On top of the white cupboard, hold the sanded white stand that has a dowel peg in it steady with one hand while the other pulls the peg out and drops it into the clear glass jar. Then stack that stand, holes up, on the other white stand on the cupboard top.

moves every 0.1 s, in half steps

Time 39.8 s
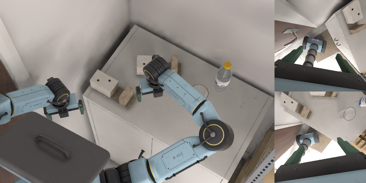C565 R512894426500600500598500522110e557838367 L427906413500600500597500523110e380813369

hold
R500504500 L500504500
R500512500e500512500 L500512500e500512500
R500526500e500526500 L500526500e500526500
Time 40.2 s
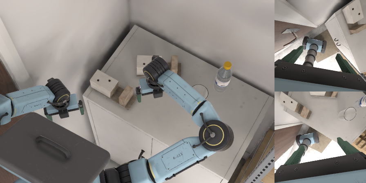C565 R512896426500600500598500522110e557839367 L427908413500600500597500523110e380814369

R500536500e500538500 L500536500e500538500
R500546500e500544500 L500546500e501544502
R500554500e501548502 L500554500e502548503
R500550500e501546502 L500550500e501546502
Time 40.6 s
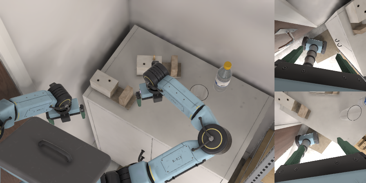C565 R512907426500600500598500522110e557848367 L427919413500600500597500523110e380823370

R500546500e500544500 L500546500e500544500
R500542500e500542500 L500542500e500542500
R500538500e500540500 L500538500e499540498
R500538500e500540500 L500538500e499540498
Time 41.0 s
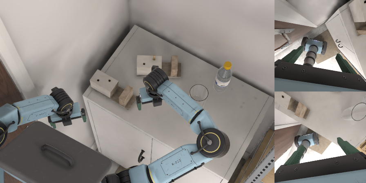C565 R512916426500600500598500522110e558858367 L427928413500600500597500523110e380833370

R500540500e500542500 L500540500e499540498
R500544500e500542500 L500544500e500542500
R500542500e500542500 L500542500e500542500
R500540500e500542500 L500542500e500542500
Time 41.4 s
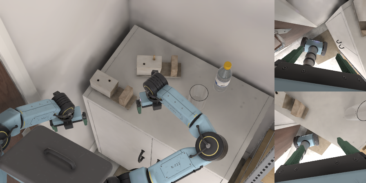C565 R512925426500600500598500522110e558867367 L427937413500600500597500523110e380842370

R500542500e500542500 L500540500e500542500
R500542500e500542500 L500542500e500542500
R500540500e500540500 L500540500e499542498
R500532500e499538498 L500532500e498538497
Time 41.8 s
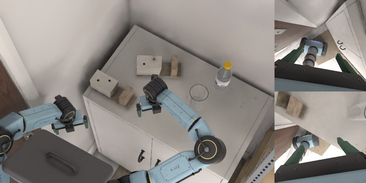C565 R512933426500600500598500522110e557876367 L427945413500600500597500523110e380851370

R500520500e499528498 L500518500e497528495
hold
hold
hold
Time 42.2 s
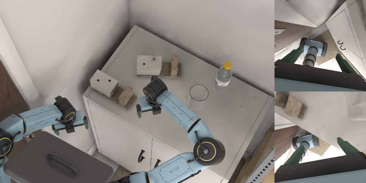C565 R512935426500600501598500522110e557879367 L427947413500600500597500523110e379854369

L500504500
hold
R502502503502500499460
R507506521507502501460
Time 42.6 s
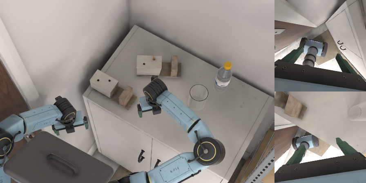C565 R512936426500600501598500522104e557879367 L427947413500600500597500523110e380854369

R516512541514506501460
R527518568524508502469
R532522585531510503500
R538524600536510503500
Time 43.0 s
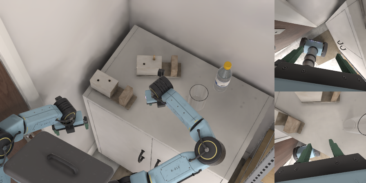C565 R518940442499598520599498515058e558883368 L427947413500600500597500523110e380854369

R543524609538512502500
R543524613540512503500
R543524613543512503500
R544524611543512503500
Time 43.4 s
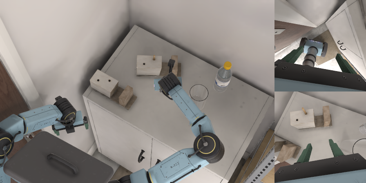C565 R527945466499588548600498505058e558887373 L427947413500600500597500523110e380854369

R543522609540512503500
R536518597536510503500
R529514580531508503500
R522508559523506501500
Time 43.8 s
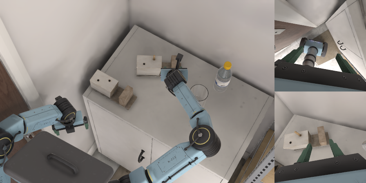C565 R535949486502574567600500497058e556889380 L427947413500600500597500523110e380854369

R514504538516504500500
R506502519
R501502506503502501500
hold
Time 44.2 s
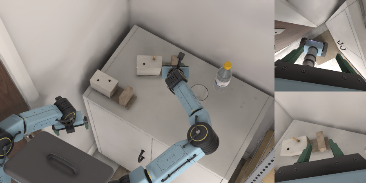C565 R536949489503571570600500495058e554889382 L427947413500600500597500523110e380854369

hold
R501518511
R504538523
R504552532500502500500
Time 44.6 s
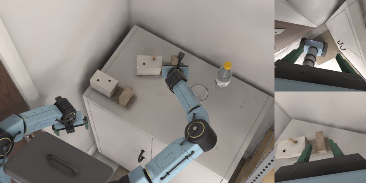C565 R536955493504571570600500495058e552890385 L427947413500600500597500523110e380854369

R502554533
R501548527
R502536520
R500520512
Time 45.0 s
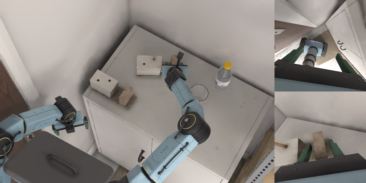C565 R537964498504571570600500494058e547892393 L427947413500600500597500523110e380854369

hold
hold
hold
R502500499500500500460
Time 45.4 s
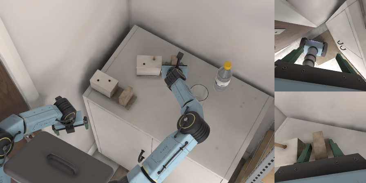C565 R537964498504571570600500494058e546893394 L427947413500600500597500523110e380854369

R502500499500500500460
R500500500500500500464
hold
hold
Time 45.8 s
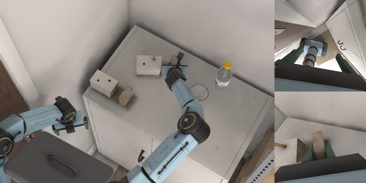C565 R537964498504571571600501494029e547893394 L427947413500600500597500523110e380854369

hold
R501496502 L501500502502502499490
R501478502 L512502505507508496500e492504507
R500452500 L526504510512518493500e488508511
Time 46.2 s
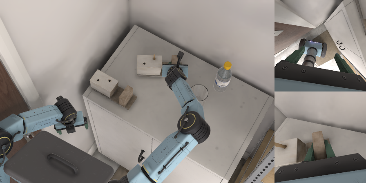C565 R537962498505571570600499494029e547892393 L429948414502600504598497518100e379855369

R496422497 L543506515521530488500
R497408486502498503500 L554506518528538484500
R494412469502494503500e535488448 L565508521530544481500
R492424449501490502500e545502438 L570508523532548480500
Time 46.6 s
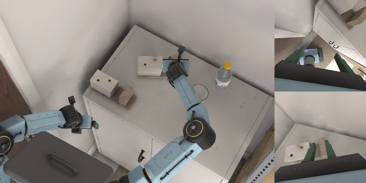C565 R536945495503570571600500496031e551887386 L439949418515597519599486492100e379856371

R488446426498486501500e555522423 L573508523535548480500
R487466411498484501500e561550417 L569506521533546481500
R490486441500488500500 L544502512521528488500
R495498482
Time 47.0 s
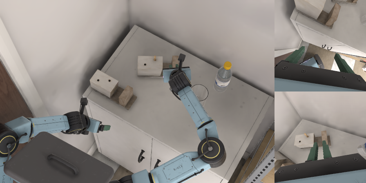C565 R534936480495570571600500507017e562895371 L453950422534588532589481459100e382858372

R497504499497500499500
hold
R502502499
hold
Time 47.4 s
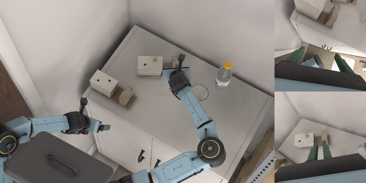C565 R534937480495571571600500507017e562895371 L452950422534588532589480459100e383858372

hold
hold
R505516509500504500540
R509536520500508500540
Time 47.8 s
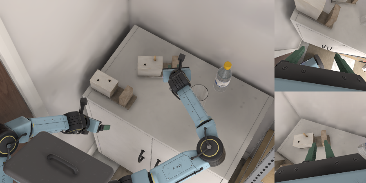C565 R534938481496571571600500506026e561894372 L452950422534588532589480459100e383858372

R511552528500510500532
R513556532500510500500
R512546525500510500500
R508532518500508500500
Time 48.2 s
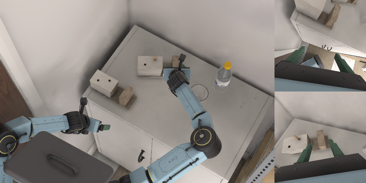C565 R537950487502571570600500497058e557891379 L452950422534588532589480459100e383858372

R505516509
hold
R500500500
hold
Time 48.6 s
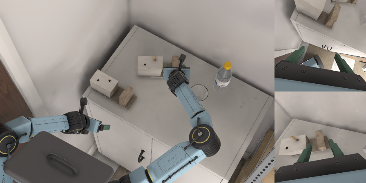C565 R537951488503571570600500496058e556891381 L452950422534588532589480459100e383858372

R499502503
R500514509
R503526517
R503538526
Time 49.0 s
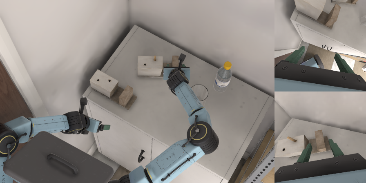C565 R537954490503571570600500496058e554891383 L452950422534588532589480459100e383858372

R502544531503500501500
R502546531
R501544527
R500534521
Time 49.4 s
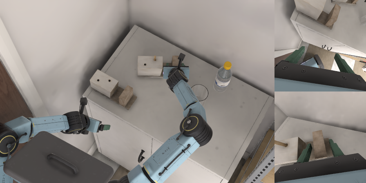C565 R538964497503570571600500496058e549893391 L452950422534588532589480459100e383858372

R501526513
R499514507
hold
hold
hold
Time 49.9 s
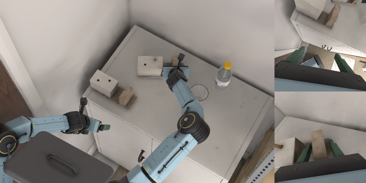C565 R538967499503570571600500496058e547894394 L452950422534588532589480459100e383858372

hold
R502500499500500500460
R502500499500500500460
R500500500500500500466
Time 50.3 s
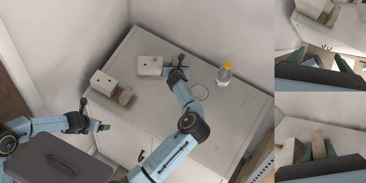C565 R538967498503570571600500496030e547894394 L452950422534588532589480459100e383858372

hold
hold
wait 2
Le485510511
Le470520524
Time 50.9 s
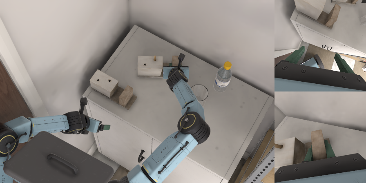C565 R538967498502570571600501496029e547895394 L452950422534588532589481459100e381858373

Le462528530
L500498500e460534531
R498500501500500500500
hold
hold
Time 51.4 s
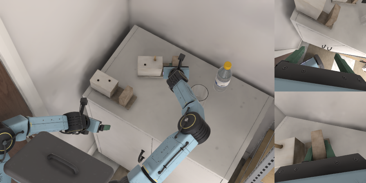C565 R538967498502570571600501496029e547894394 L452950422534588532589480459100e379860375

hold
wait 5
L498502501e551468460
Le558464456
hold
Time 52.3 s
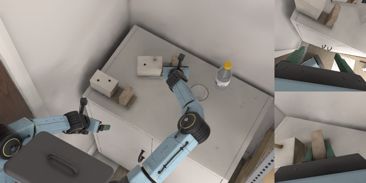C565 R538967498502570571600501496029e547894394 L452950422534588532589481459100e386856370

hold
hold
hold
R500478500 L505490502505504497500
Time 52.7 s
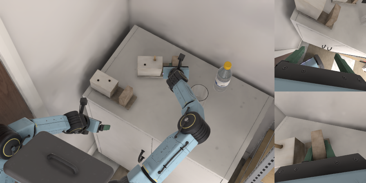C565 R538967498502570571600501496029e547894394 L452950422534588532589480459100e386856369

R500454500 L509480504512510493500
R496424497501498502500 L515468503519516489500
R493408488 L521460504522518486500
R484408472502492503500 L524454505523520485500
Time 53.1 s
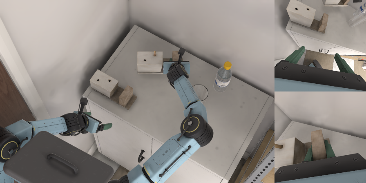C565 R537951496502571571600499498029e549889390 L456943423546579540582480446100e385853366

R476420461502488503500 L522456506523520485500
R483452470500492504500e526504465 L513472502515514489500
R494480490
R498498501
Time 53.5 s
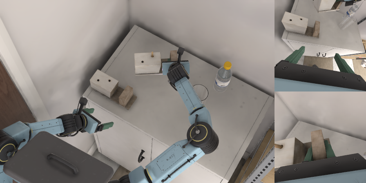C565 R534943491498571571600500503029e554888382 L458938424554573542575480437100e384851364

hold
R495492491502498503500 L502496499503500498500
R479482459501488506500 L508480502511508491500
R461476423501478506500 L516464505522516486500
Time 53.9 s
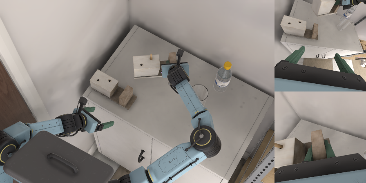C565 R532941486493570571600501509029e556890379 L460935425559568544572481433100e385850363

R452480403501472506500 L521454504527520483500
R449492400500472504500 L523452503527520483500e504492486
R445500410500472504500e529670454 L524454505525520484500e485498502
R443502415500472504500e505662468 L519456505523520485500
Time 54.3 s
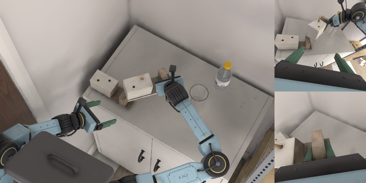C565 R521939466477569568595501531029e566916365 L465925426573551546559488420100e386848360

R455512413497476504500e491632468 L518452504525520484500
R458524418499476503500 L522450502525520484500
R470550439499482503500 L514466501516514488500
R481568462499490503500e496538456 L505486502506506494500
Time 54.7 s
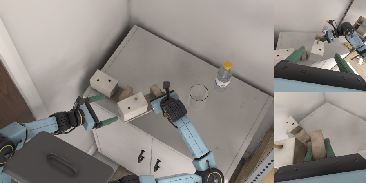C565 R513947451467569565589501545029e564940358 L468917426582537543548495412100e383848361

R489576481497496504500e510494457
R496578489e510480469
R498568497e505488481
R499552498e502496487
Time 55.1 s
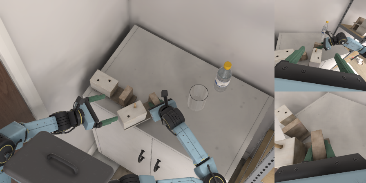C565 R512963450466569564589501546029e566938350 L468917426583537543548495412100e383849362

R499534498e501500493
R500520496
R501510497
hold
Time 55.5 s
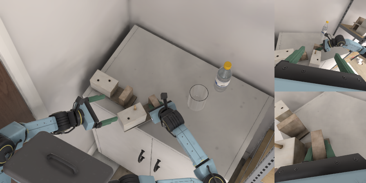C565 R512967450467569564589500546029e566938349 L468917426583537543548495412100e383848362

hold
hold
hold
R502498499499500503500
